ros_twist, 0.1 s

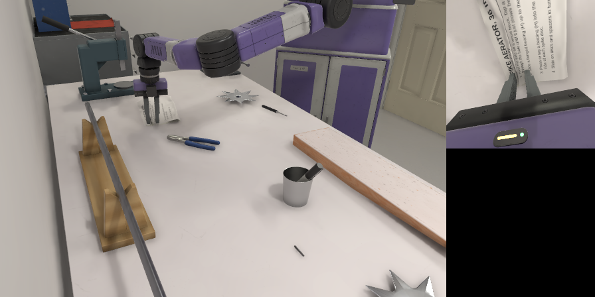R 457 -532 13, 1 -2 -100, -57 82 -2, 20. Camera 1510 117 541, -83 -30 -47, -34 94 1

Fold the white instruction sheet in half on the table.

twist: {linear: {x: -0.011, y: 0.015, z: 0.000}, angular: {x: 0.03, y: 0.05, z: -0.02}}
gripper: {position: 0.013}
